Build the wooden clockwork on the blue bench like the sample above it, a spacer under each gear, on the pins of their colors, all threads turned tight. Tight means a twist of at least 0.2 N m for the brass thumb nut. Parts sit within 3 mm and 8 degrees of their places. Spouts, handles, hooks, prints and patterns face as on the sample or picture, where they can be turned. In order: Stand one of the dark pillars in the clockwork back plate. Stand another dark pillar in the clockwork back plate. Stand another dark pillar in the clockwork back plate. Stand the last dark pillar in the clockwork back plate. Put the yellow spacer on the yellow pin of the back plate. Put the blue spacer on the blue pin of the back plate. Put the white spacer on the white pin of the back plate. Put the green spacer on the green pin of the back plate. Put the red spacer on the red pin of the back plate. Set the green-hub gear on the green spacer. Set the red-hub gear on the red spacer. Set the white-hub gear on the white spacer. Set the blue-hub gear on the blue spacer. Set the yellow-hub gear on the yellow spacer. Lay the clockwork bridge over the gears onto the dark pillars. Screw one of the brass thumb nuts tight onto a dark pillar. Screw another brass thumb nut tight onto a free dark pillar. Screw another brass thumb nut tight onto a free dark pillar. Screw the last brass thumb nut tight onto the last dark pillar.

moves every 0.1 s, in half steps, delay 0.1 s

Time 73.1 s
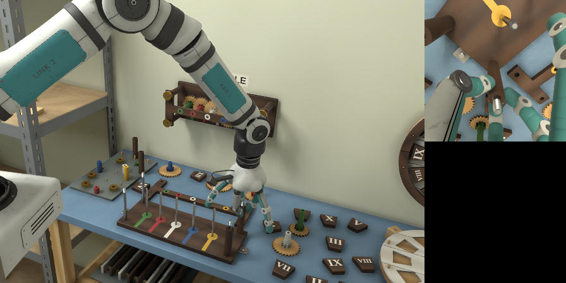C526 R529646460502600508551492585014t500486646i589471645m510512646r492512646l411471645e462513420

R498500499t500499500
Rm501500500r500501500
R497496498t500500499m501500500r500501500
Rt500499500m501501500r499502500
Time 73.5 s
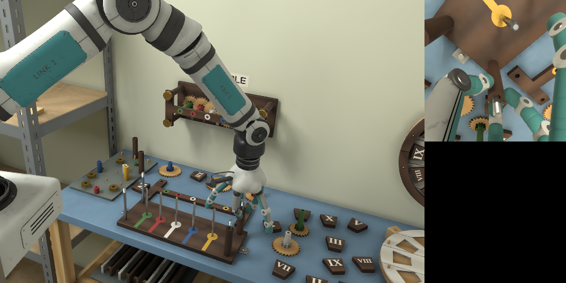C526 R529646460502600508551492585017t500483647i589471645m511514647r491513646l411471645e463513420

Rt500494500i504499498m503505500r496505500l496499498
Rt500493500i514496492l486496492
Rt500495500i516495491l484495491
R498496499t500499500i515495490r498502500l485495490
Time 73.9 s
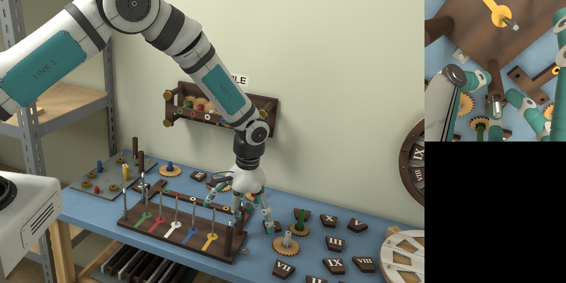C526 R529646460502600508551492585028t500477646i597469641m513518647r488517646l403469641e462513420

R498480499i511496492l489496492
R496458499i507497494l493497494
R484438508i505498496l495498496
R467424520501498498500
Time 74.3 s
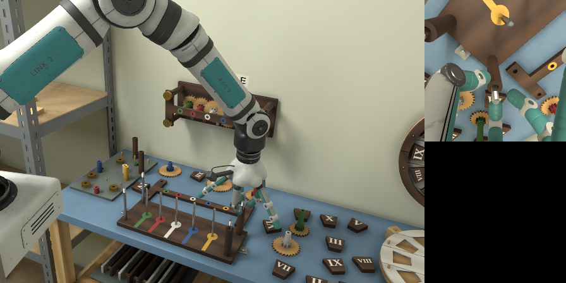C526 R529640460502600508551492585030t500477646i611464631m514519647r487518646l389464631e461511419

R445438536501496498500
R427468547501496498500i501500499l499500499
R418492556
R417504557500496500500
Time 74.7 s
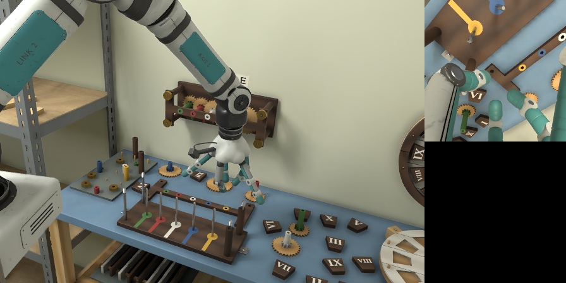C526 R516630469504600509549491586030t500477646i611464631m514519647r487519646l389464631e451502419

R417510557502496501500i503499497l497499498
R418510558503496500500
R418510558l499500498
R417510560501498498500l499500499
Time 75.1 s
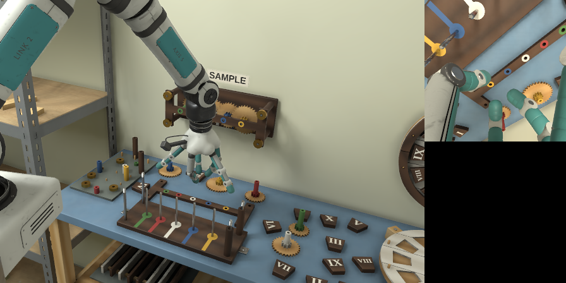C526 R498632482504599510547490588030t500477646i612464630m514519647r487519646l388463629e443499425

R420508562503496500500
R423506565i501500499
R426506567500498500500
R428506568501496498500
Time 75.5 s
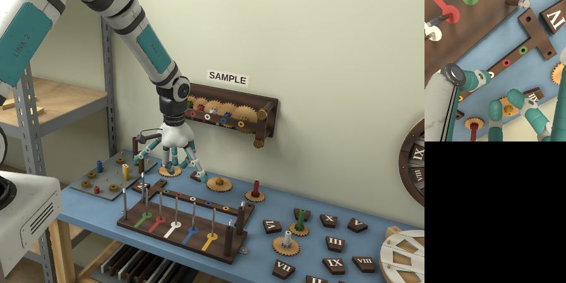C526 R480634497504599510545489589030t500477646i612464630m514519647r487519646l387463629e435499432

R428504571
R430504572503498500500
R432504574
R434502573502498501500
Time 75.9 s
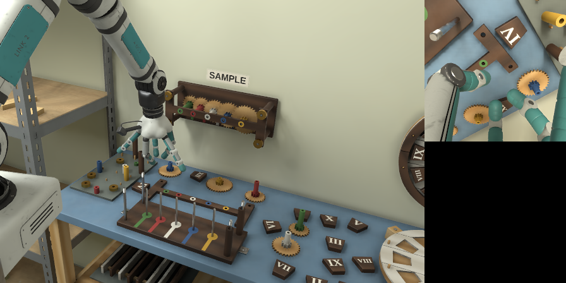C526 R464636513505599511543488589030t500477646i611464631m514519647r487519646l387463629e429502440

R436502575502496501500
R438502579503496500500
R438502579
R438502579501498498500
